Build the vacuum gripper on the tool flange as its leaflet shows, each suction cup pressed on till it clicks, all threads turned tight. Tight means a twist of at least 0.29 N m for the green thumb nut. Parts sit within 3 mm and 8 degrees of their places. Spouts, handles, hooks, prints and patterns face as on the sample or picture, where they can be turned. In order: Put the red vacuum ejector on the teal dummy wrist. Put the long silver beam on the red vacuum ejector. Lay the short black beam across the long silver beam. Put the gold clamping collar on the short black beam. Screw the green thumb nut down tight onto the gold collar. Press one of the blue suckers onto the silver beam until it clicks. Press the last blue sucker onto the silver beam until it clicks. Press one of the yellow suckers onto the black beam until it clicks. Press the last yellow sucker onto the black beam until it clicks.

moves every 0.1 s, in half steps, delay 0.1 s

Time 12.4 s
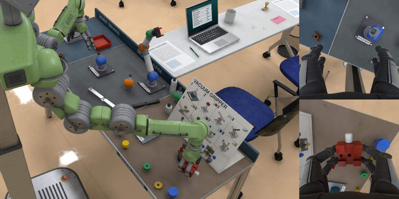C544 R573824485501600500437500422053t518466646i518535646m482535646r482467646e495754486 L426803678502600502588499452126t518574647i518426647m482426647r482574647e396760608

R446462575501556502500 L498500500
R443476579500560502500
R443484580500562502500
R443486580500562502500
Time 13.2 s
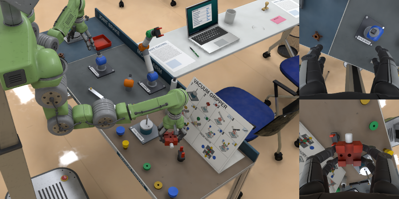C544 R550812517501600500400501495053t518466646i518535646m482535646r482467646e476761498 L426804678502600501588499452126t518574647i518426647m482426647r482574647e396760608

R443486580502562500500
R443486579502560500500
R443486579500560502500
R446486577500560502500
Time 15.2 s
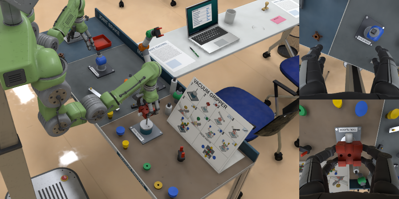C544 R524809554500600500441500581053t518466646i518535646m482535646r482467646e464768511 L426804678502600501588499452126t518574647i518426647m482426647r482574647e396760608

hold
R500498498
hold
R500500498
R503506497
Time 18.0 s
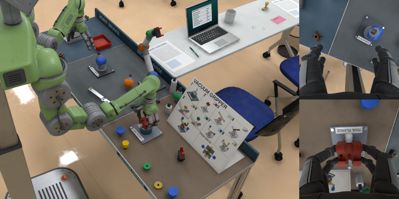C544 R526829554500600500442500581054t518466646i518535646m482536646r482466646e463779510 L426804678502600501588499452126t518574647i518426647m482426647r482574647e396760608

R499478498t500498500i500502500m500502500r500499500
R498458500500498500500t500498500i500502500m500502500r500498500
R488434507500492500500t500494500i500505500m500505500r500494500
R472422520500482500500t500494500i500505500m500506500r500493500
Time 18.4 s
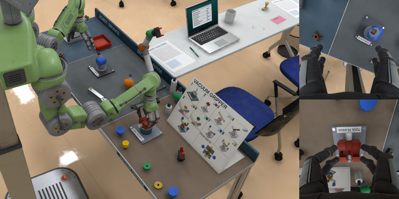C544 R525823554500600500441500581059t518463646i518538646m482538646r482464646e463777510 L426804678502600501588499452126t518574647i518426647m482426647r482574647e396760608

R450444541500466500500m500504500r500495500
R432480559500450502500
R421506569500444502500
R420516571500442500500
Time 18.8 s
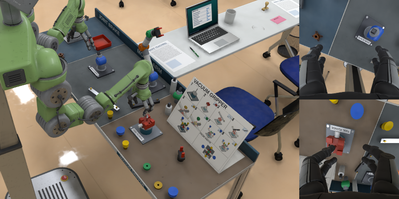C544 R514814564500600500420500561069t518458646i518542646m482542646r482458646e460772513 L426804678502600501588499452126t518574647i518426647m482426647r482574647e396760608

R421522569500444500500
R421522567500444502500
R421520567501444502500
R421520567502442500500
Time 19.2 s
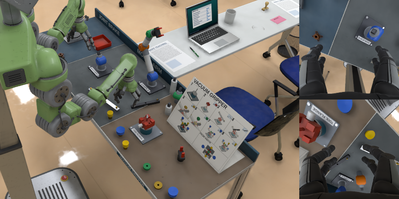C544 R497819579500600499403500522069t518458646i518542646m482542646r482458646e454773518 L426804678502600501588499452126t518574647i518426647m482426647r482574647e396760608

R421520567502442500500
R421522567502444500500
R423520569502444500500
R421520569502444500500e480488540
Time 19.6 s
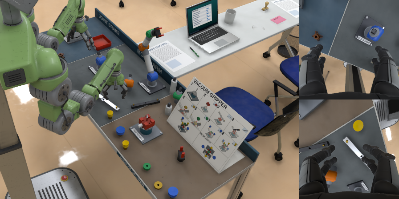C544 R480824594500600499402500480069t518458646i518542646m482542646r482458646e449774524 L426804678502600501588499452126t518574647i518426647m482426647r482574647e396760608

R421520569502444500500
R421520567502444500500
R424524565502446500500
R433528560502450500500
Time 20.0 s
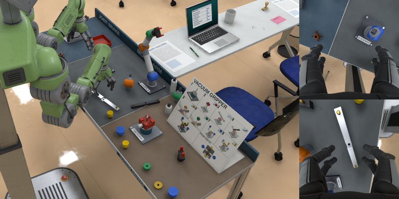C544 R461830611501600499422500438069t518458646i518542646m482542646r482458646e443770536 L426804678502600501588499452126t518574647i518426647m482426647r482574647e396759608

R457536539502468500500
R480540516502486500500
R496526501
hold
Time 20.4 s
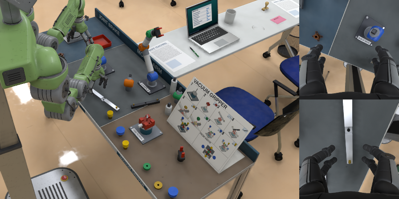C544 R455837617501600499433500426069t518458646i518542646m482542646r482458646e441770541 L426804678502600501588499452126t518574647i518426647m482426647r482574647e396759608

hold
R501498496502500500500
hold
hold
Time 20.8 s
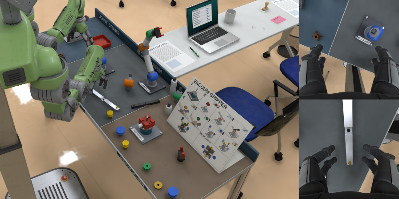C544 R455837617500600500433500426069t518458646i518542646m482542646r482458646e441771540 L426804678502600501588499452126t518574647i518426647m482426647r482574647e396759608

hold
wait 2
R496512499t500506500i500494500m500494500r500506500
R496524501t500512500i500489500m500489500r500511500
R496530499500500502500t500512500i500488500m500488500r500512500
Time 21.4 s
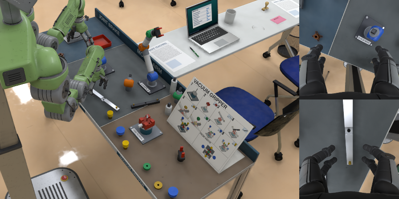C544 R455838617500600500433500426067t518459646i518542646m482542646r482459646e441771541 L426804678502600501588499452126t518574647i518426647m482426647r482574647e396759608

R498530500t500504500i500497500m500496500r500503500
R499524496t500509498i500486497m500486497r500514497
R499514496t500502500i500498500m500498500r500502500
Rt500503501i500496501m500496501r500504501
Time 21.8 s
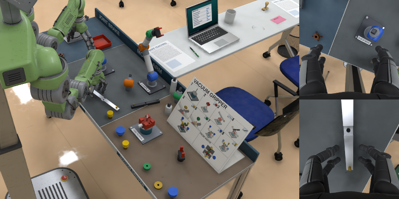C544 R454844617499600499432499426046t518470646i518531646m482531646r482469646e441773542 L426804678502600501588499452126t518574647i518426647m482426647r482574647e396759608

Rt500511497i500484496m500484496r500516496
Rt500501501i500499501m500500501r500500501
hold
Rt500498502i500502502m500502502r500498502
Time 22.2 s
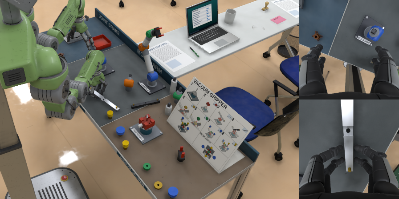C544 R454845617499600500432499426024t518479645i518519644m482519644r482481644e441773541 L426804678502600501588499452126t518574647i518426647m482426647r482574647e396759608

Rt500507500i500496500m500495500r500505500
Rt500511500i500490500m500489500r500511500
Rt500506498i500492498m500492498r500508498
Rt500501500i500499500m500499500r500501500
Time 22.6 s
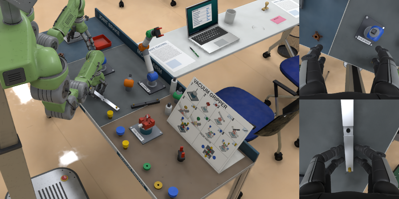C544 R454845617499600500432499426023t518481647i518520646m482520646r482481646e441773541 L426804678502600501588499452126t518574647i518426647m482426647r482574647e396759608

Rt500505498i500494498m500494498r500506498
Rt500514495i500483493m500482493r500518493
Rt500522491i500471487m500471486r500529486
R499496498t500523489i500469484m500469484r500531484
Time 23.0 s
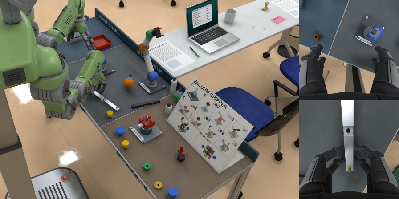C544 R454845617499600500433499426017t518484646i518516646m482517646r482484646e441773541 L426804678502600501588499452126t518574647i518426647m482426647r482574647e396759608

R499486498t500522490m500469484
R500470498t500521490
R503444497
R506422491
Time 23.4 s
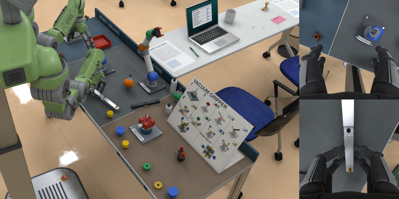C544 R455841617499600500433499426016t518485646i518516646m482516646r482485646e441773541 L426804678502600501588499452126t518574647i518426647m482426647r482574647e396759608

R522410479500502498500
R540414463500504500500
R558432449498506500500
R571452439498506500500
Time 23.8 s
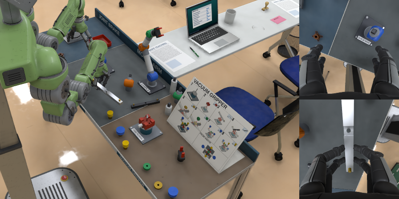C544 R461824612499600501431500427016t518485646i518516646m482516646r482485646e442769537 L426804678502600501588499452126t518574647i518426647m482426647r482574647e396759608

R576462435498508500500
R577466433498508500500
R577468431498508500500
R577468431498508500500
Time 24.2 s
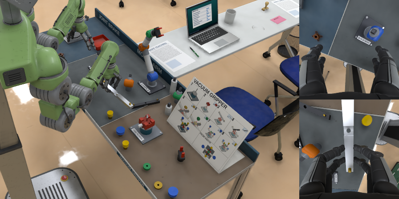C544 R479816597499600501427500432016t518485646i518516646m482516646r482485646e448767526 L426804678502600501588499452126t518574647i518426647m482426647r482574647e396759608

R577466431498508500500
R579468431497506497500
R579468431497506497500
R577468433498508500500
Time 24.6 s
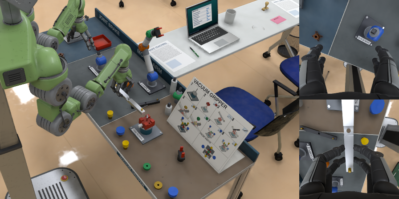C544 R493810585500600501424500435016t518485646i518516646m482516646r482485646e452765521 L426804678502600501588499452126t518574647i518426647m482426647r482574647e396759608

R577468431498508500500
R577472433498508500500
R572488436499506498500e527480482 Le501502502
R561508445499506498500
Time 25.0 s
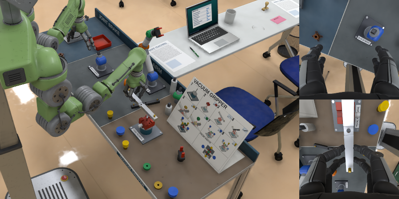C544 R512804569499600501420500440016t518485646i518516646m482516646r482485646e459760516 L426804678502600501588499452126t518574647i518426647m482426647r482574647e396760608

R535528466
R512536486
R499526496
hold
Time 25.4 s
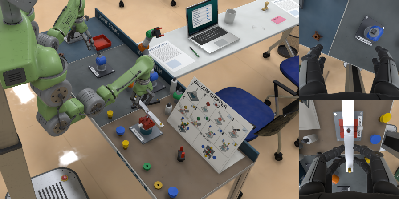C544 R517811565499600500419499441016t518485646i518516646m482516646r482485646e461762514 L426804678502600501588499452126t518574647i518426647m482426647r482574647e396760608

hold
hold
hold
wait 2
R500506500496500499500
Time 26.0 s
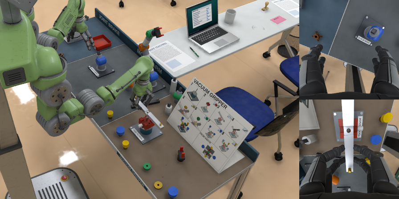C544 R517811565500600500419500441016t518485646i518516646m482516646r482485646e461763514 L426804678502600501588499452126t518574647i518426647m482426647r482574647e396760608

R500514500
R498516500497500497500
R499516498
R499524496
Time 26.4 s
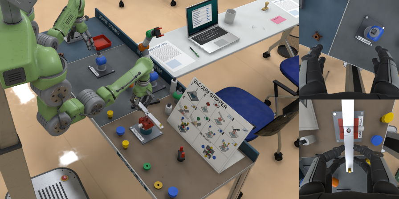C544 R517814566501600498419499441016t518485646i518516646m482516646r482485646e460765515 L426804678502600501588499452126t518574647i518426647m482426647r482574647e396760608

R499532496
R499534498
R499530498
R499522498
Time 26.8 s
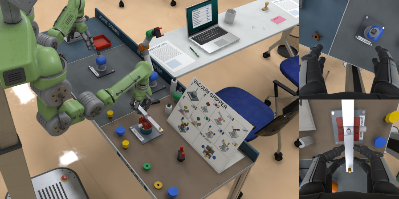C544 R517821566501600498419499441016t518485646i518516646m482516646r482485646e460768514 L426804678502600501588499452126t518574647i518426647m482426647r482574647e396760608

R499516498
hold
hold
hold
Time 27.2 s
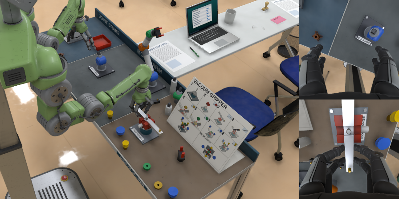C544 R517824566501600498419500441016t518485646i518516646m482516646r482485646e460769514 L426804678502600501588499452126t518574647i518426647m482426647r482574647e396760608

hold
hold
R499500496502500500500t500511496i500484494m500484494r500516494
R499498496t500499500i500499500m500499500r500501500
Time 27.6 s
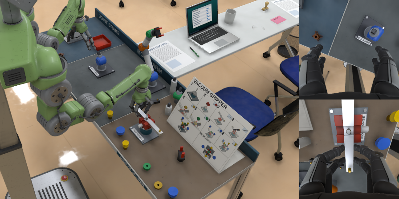C544 R517824566501600498419500441016t518485646i518516646m482516646r482485646e460769514 L426804678502600501588499452126t518574647i518426647m482426647r482574647e396760608

Ri500501500m500501500r500499500
R499496498t500499500i500501500m500501500r500499500
R500482498t500499500i500502500m500502500r500499500
R500464502500496500500t500498500i500502500m500502500r500498500
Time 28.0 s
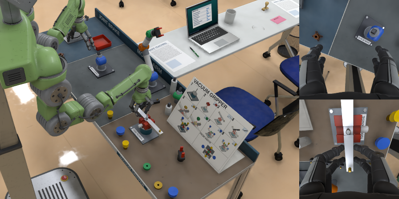C544 R517824565501600499419500441020t518482646i518518646m482519646r482482646e460769514 L426804678502600501588499452126t518574647i518426647m482426647r482574647e396760608

R497444514500480500500t500494500i500506500m500505500r500494500
R493438529500462500500i500505500
R491460545500446500500
R488492555500434502500
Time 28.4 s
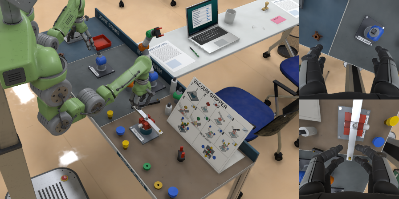C544 R516812572501600499437500423031t518476647i518524646m482523646r482477646e461762518 L426804678502600501588499452126t518574647i518426647m482426647r482574647e396760608

R489510559500428502500r500499500
R489514559502426500500
R487512559502426500500
R487514559502426500500
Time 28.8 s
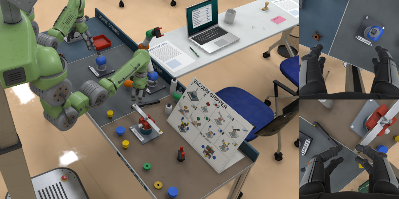C544 R513815585500600498486498401032t518476647i518524646m482524646r482476646e464759526 L426804678502600501588499452126t518574647i518426647m482426647r482574647e396760608

R487526559504428501500
R488544555502432500500
R493566537502452500500
R495582521502472500500
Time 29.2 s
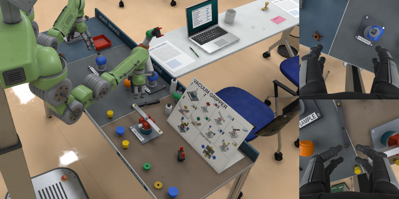C544 R511822596500600499530499405032t518476647i518524646m482524646r482476646e465757533 L426804678502600501588499452126t518574647i518426647m482426647r482574647e396760608

R497576505502488499500
R499554498
R499528496
hold
